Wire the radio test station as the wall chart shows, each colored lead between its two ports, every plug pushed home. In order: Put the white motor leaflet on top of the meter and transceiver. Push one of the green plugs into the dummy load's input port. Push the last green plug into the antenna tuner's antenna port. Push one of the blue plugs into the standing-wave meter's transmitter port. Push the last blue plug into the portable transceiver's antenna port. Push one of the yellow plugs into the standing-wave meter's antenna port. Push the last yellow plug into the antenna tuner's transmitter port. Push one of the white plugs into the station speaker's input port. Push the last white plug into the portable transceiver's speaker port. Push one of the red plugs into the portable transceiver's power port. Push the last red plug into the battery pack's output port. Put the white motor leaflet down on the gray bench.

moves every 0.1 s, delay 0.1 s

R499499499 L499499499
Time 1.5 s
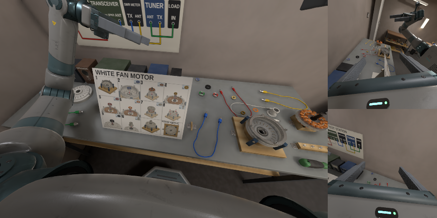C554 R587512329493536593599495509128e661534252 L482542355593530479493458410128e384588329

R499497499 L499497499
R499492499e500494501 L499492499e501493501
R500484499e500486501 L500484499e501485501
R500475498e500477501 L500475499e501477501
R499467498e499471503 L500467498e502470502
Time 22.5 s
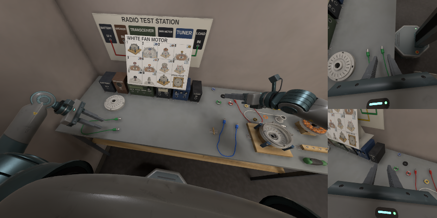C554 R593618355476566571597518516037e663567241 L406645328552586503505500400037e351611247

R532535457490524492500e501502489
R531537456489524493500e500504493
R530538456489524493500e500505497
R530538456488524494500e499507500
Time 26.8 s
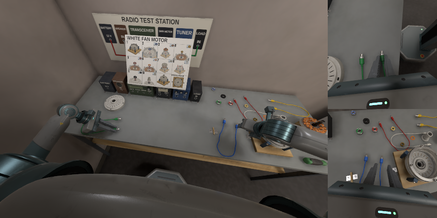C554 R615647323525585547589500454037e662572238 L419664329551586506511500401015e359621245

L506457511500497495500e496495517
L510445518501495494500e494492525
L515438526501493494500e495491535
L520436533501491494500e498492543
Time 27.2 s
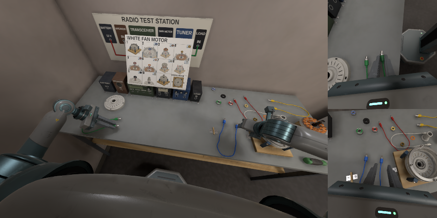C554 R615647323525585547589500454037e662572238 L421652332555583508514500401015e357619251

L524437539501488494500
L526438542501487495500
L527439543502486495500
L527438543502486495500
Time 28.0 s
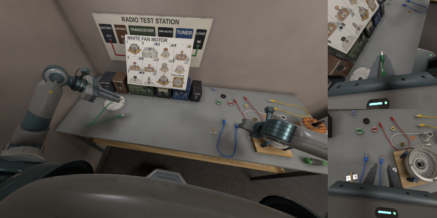C554 R615647323525585546589500454037e662572238 L435614357559577526540500408015e360611284

L504424522503484494500e501471541
L498423515504484495500e497467535
L491422508504485495500e493463528
L486422502504485495500e490460523
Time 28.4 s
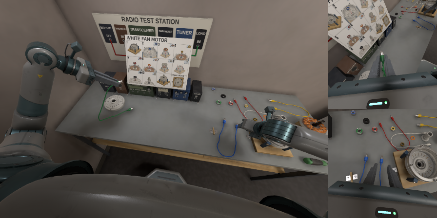C554 R615647323525585546589500454037e662572238 L437591364557573538555500417015e359601295

L483423498504485495500e488458519
L482424495504486495500e481448510
L483427496504486496500e477441505
L485430496503487497500e481441507
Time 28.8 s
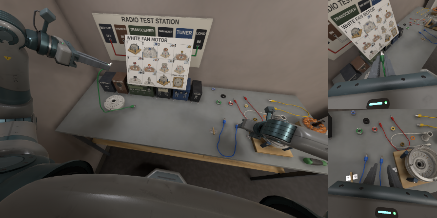C554 R615647323525585547589500454037e662572238 L432568364554568549568500426015e354586299

L490436498502488497500e490448513
L495445500502490498500e496452514
L498461501501493499500e498466511
Le498480505
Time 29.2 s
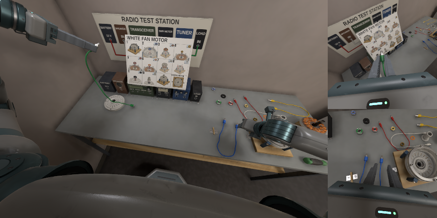C554 R615647323525585547589500454037e662572238 L429549364549566557576500435015e351571303

hold
hold
hold
hold
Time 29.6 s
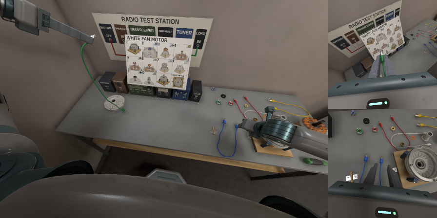C554 R615647323525585547589500454037e662572238 L429545364547566559578500437015e351568303

hold
hold
L500499499
hold
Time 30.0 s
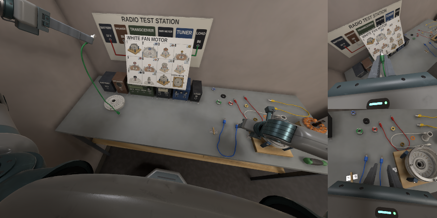C554 R615647323525585547589500454037e662572238 L429545364548566559578500437015e351568303

hold
hold
hold
hold
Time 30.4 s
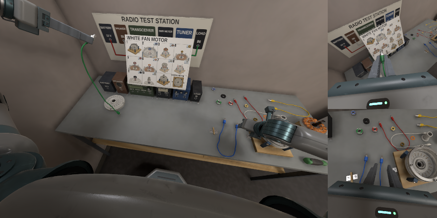C554 R615647323525585547589500454037e662572238 L429545364547566558578500437015e351568303

hold
hold
L502488499500499500500
L505476501500498500500e505479513
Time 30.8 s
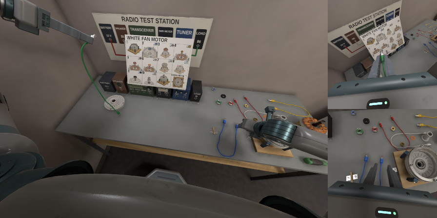C554 R615647323525585547589500454037e662572238 L429545364547566558578500437015e351568304

L509463502500496500500e507464518
L513456504501495500500e508455519
L517452505501494500500e514453525
Re500500501 L521451506501494500500e518450526
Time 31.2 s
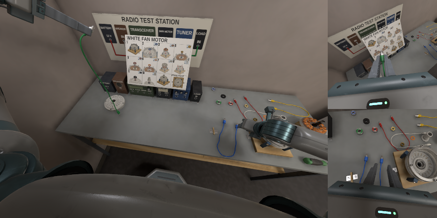C554 R615647323525585547589500454037e662572238 L432535365545566560580500440015e354556310

L526455507501494500500e521449525
L530461508500493500500e519449520
L535471509501493499500e520456518
L539479509501493499500e525465522
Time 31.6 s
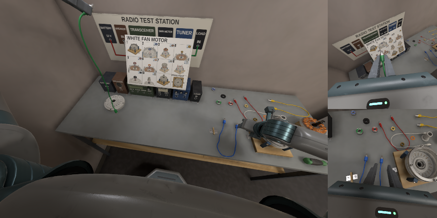C554 R615647323525585546589500454037e662572238 L440522368541566563584500446015e360541317

L544488510501494499500e528470523
L548494511500494500500e533472526
L553497513500494500500e540474530
L558498513501493500500e543471529
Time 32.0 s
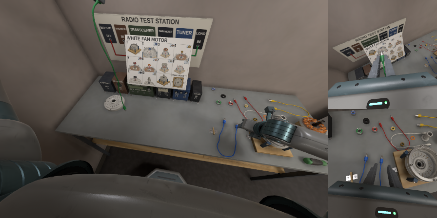C554 R615647323525585546589500454037e662572238 L453518372536566566588500452015e369531324

L561498514501493500500e545469527
L562499513501494500500
L562498513501494499500
L561499513500494499500e553474523
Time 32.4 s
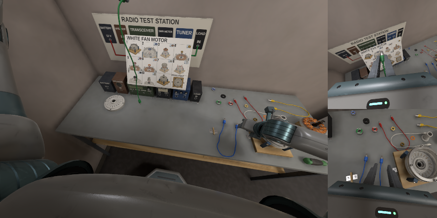C554 R615647323525585546589500454037e662572238 L471518376531566568591500458015e384522333

L561499514500494499500e554471519
L560499514500493500500e555473517
L558498513501494500500e557478516
L555499512501494500500
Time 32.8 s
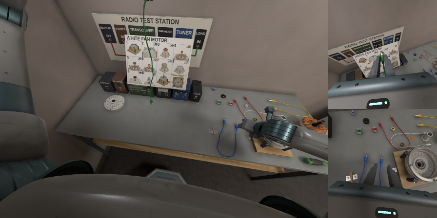C554 R615647323525585547589500454037e662572238 L490518381526566570594500465015e401514339

L550499511501494500500
L546499510501493499500
L540502509501493499500
L536506508501493499500e539489504
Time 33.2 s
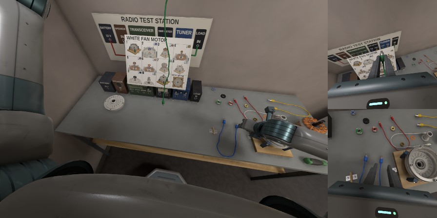C554 R615647323525585546589500454037e662572238 L506518385521566572596500471015e417510342

L530515507501494500500e531489501
L526524506500494500500e526494502
L521535505500494500500
L517543504500494499500
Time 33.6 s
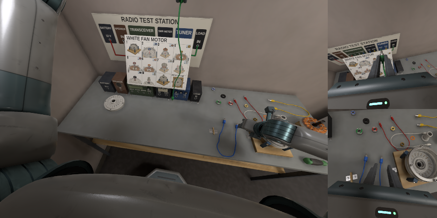C554 R614647323525585547589500454037e661572238 L516523387516566574598500478015e426507343

L512549504500495500500
L508551501500496500500
L504553495498497500500
L500555486495498501500
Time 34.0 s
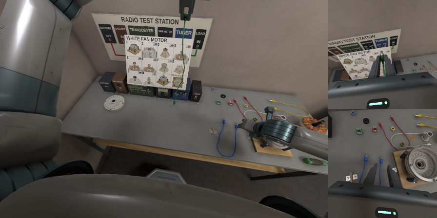C554 R614647323525585546589500454037e661572238 L521538389512566574599500484015e430515346

L495556471493499501500e500523507
L493556458492500501500e497511503
L490556449492500501500e496508502
L490556444491500501500e500507502
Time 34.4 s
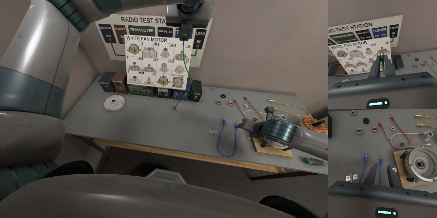C554 R614647322525585546589500454037e661572238 L520556380511570570599500485015e429520347

L490557443491500502500e504502501
L491558444491500502500e507507503
L494561448492500502500e513514505
L498564454492500501500e517527508
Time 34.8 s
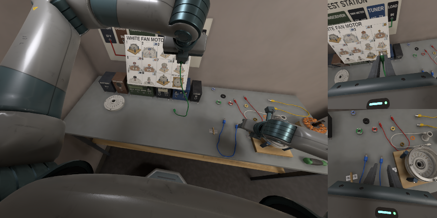C554 R615647323525585547589500454037e662572238 L518573364510576564599500484015e431522348

L505568466493500501500e522538510
L512571478e526545510
L519572491496500501500e527548509
L525572501e528551507
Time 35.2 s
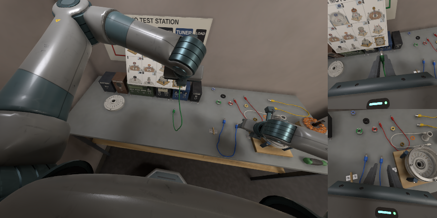C554 R615647323525585547589500454037e662572238 L519595354509580559599500485015e439534351

L528571507498500500500e528550504
L529570509
L530569512
L531566514
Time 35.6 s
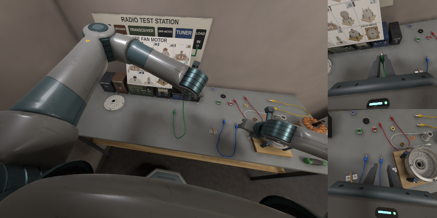C554 R614647323525585546589500454037e661572238 L528617356508582557599501485015e448549352

L532562517e525543496
L533558520500501499500e526538494
L535552524
L536548527
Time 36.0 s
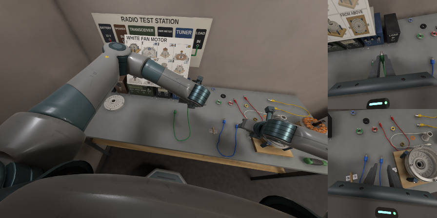C554 R614647323525585547589500454037e661572238 L538636361508582557599501485015e456561350

L537543529
L536539530
L532533527
L527525523
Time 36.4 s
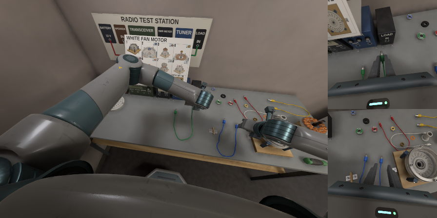C554 R614647323525585546589500454037e661572238 L549650370508582556599501485015e465570347

L517516516
hold
hold
L500499501500500500500
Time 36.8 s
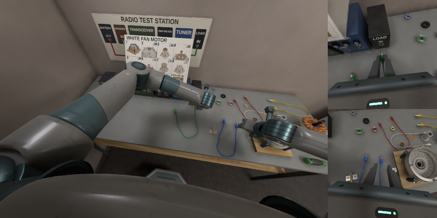C554 R614647323525585547589500454037e661572238 L555656375509582557599500484015e468573346

hold
hold
L502498507497500500500
L503497513494500500500
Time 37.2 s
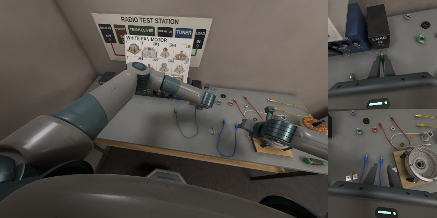C554 R614647323525585547589500454037e661572238 L555656375509582557599500484015e469573345

L503497517493500500500
L502497516
L502498514
L501498511
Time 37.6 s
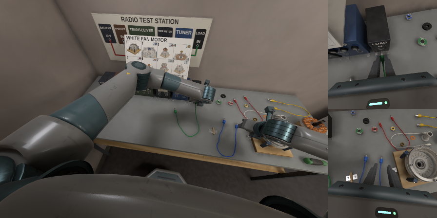C554 R614647323525585547589500454037e661572238 L556656380508585551599500484015e469572346

L501498510500500500500
L500499508
L501498507
hold
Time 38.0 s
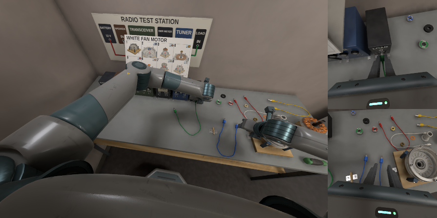C554 R614647323525585547589500454037e661572238 L557656383508586550599500485015e470573345

hold
L500498503
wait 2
L501498506e504498499
L501498510e504498499
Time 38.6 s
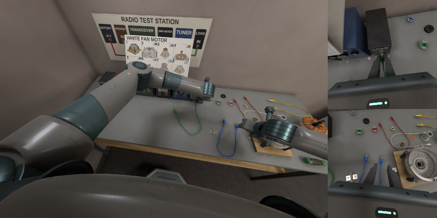C554 R614647323525585547589500454037e661572238 L557656383508586550599500485015e470572346

L502498513e505497499
L502498515
hold
hold
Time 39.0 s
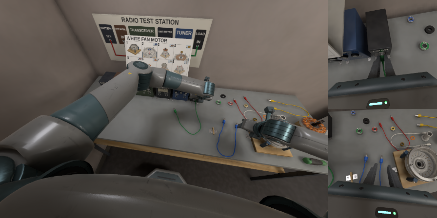C554 R614647323525585547589500454037e662572239 L557656385507587549599500485015e472572346

L501498508
L500498505
L500498502
L499498499
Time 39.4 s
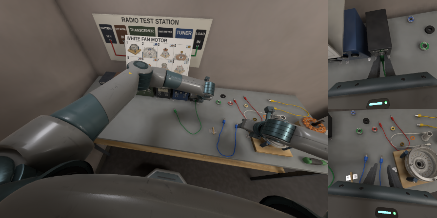C554 R615647323525585547589500454037e662572239 L557656385507587549599500485015e471572346

L499498497
L499498496
hold
hold
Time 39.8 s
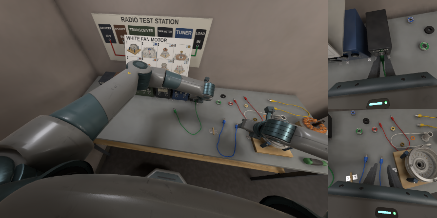C554 R614647323525585546589500454037e661572238 L557656384508586551599500485015e470572345

hold
L499498498
hold
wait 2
L499498498500500500522
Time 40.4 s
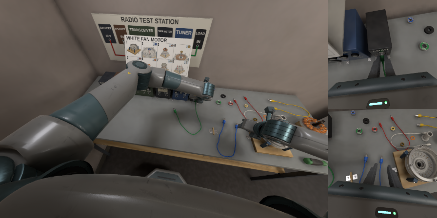C554 R614647322525585547589500454037e661572238 L557656384508586551599500485015e470572345

hold
hold
hold
L498499499
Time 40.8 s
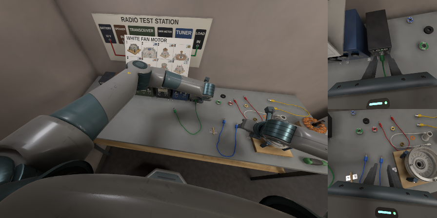C554 R614647323525585547589500454037e661572238 L557656384508586551599500485037e470572345

L498492494
L497482486
L494471476500499500500
L489465468500497500500
L479467459501494500500
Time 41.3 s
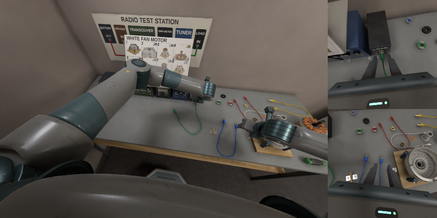C554 R614647323525585547589500454037e661572238 L556651380508586551599500485037e468568347

L467473451501490500500
L453481450501484500500e485493505
L443488454501479500500
L436495459502476500500
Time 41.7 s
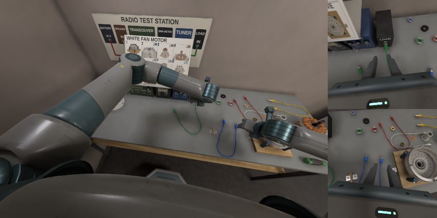C554 R614647323525585547589500454037e661572238 L547643366503585553600499496037e463565349

L434503462502474501500e482507503
L442509466502477501500e490502502
L453514471501481501500e494502501
L468513480501487501500
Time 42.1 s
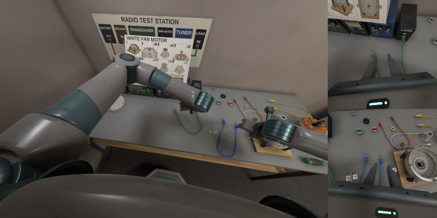C554 R614647323525585547589500454037e661572238 L528643355490584553598499520037e459566349

L481509488
hold
hold
hold
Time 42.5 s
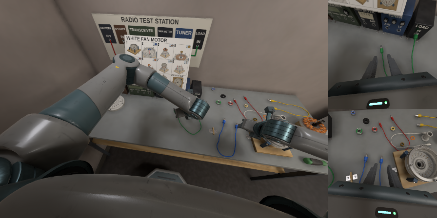C554 R614647323525585547589500454037e661572238 L522646351485584553596500529037e458567349

hold
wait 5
L496505507
L493512516
L490520527
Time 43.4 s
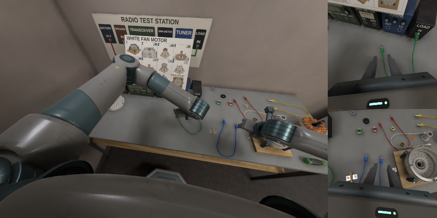C554 R614647323525585547589500454037e661572238 L522647352484584553596500529037e457568350

L488527534499501500500
L489532532
L491535526
L494532516
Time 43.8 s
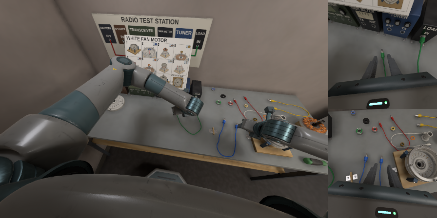C554 R614647323525585547589500454037e661572238 L519656361484584552596500529037e452572349

L497527508
L498517503
L499509500
hold
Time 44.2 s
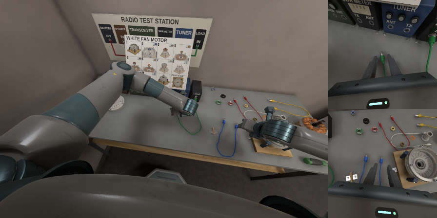C554 R614647323525585547589500454037e661572238 L518664365484584552596500528037e452576349

hold
hold
hold
L499499499500500500463
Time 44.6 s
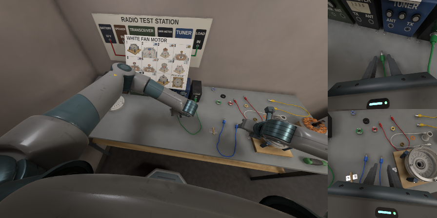C554 R614647323525585547589500454037e661572238 L518664365484584552596500528037e452576348

hold
hold
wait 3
L499489501500501500500e501491502
L499480504501503500500e498484504
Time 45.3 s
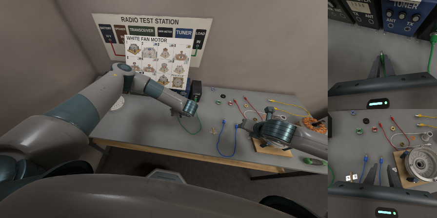C554 R614647323525585547589500454037e661572238 L518664365484584552596500528015e452576349

L500474510501509500500e492477506
L500475515501515500500e483474507
L499481520501520500500e479477506
L499488523502522500500e475481505
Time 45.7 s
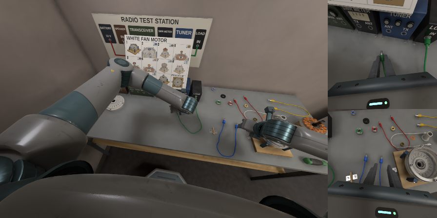C554 R614647323525585547589500454037e661572238 L518658368489584554598500519015e448569351

L500493524502523500500e474484504
L500496524502522500500e475486503
L501498524502519499500e479489502
L502499522502514499500
